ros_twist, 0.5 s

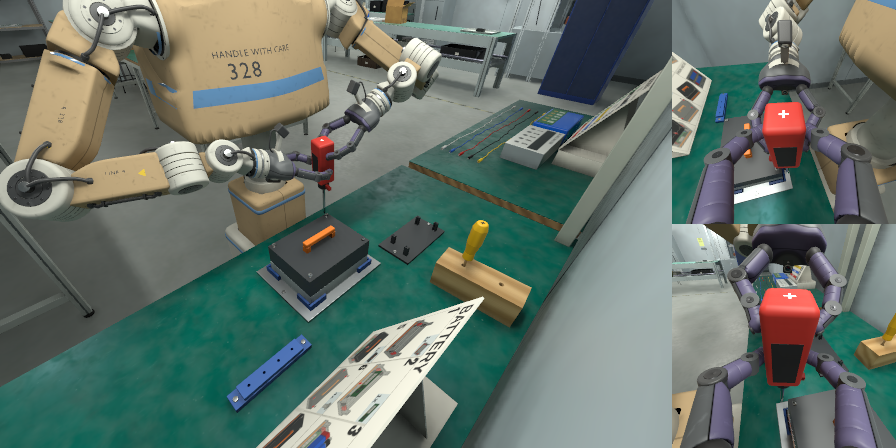R 259 7 232, 17 93 -32, 98 -20 -6, 35, tips 0 -25 145, 0 27 146. L 266 15 276, -20 -84 -51, -98 19 6, 37, tips 0 28 146, 0 -26 147. Base. Camera 738 -422 578, -55 55 -63, 70 71 2

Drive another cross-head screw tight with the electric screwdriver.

right_twist: {linear: {x: 0.000, y: 0.000, z: 0.000}, angular: {x: 0.00, y: 0.00, z: 0.00}}
right_gripper: {position: 0.020}
right_thumb: {thumb_x: 0.000, thumb_y: 0.000, thumb_z: 0.000}
right_index: {index_x: 0.000, index_y: 0.000, index_z: 0.000}
left_twist: {linear: {x: -0.001, y: -0.001, z: -0.001}, angular: {x: 0.00, y: 0.00, z: 0.00}}
left_gripper: {position: 0.020}
left_thumb: {thumb_x: 0.000, thumb_y: -0.029, thumb_z: -0.015}
left_index: {index_x: 0.000, index_y: 0.038, index_z: -0.028}
cmd_vel: {linear: {x: 0.000, y: 0.000}, angular: {z: 0.000}}
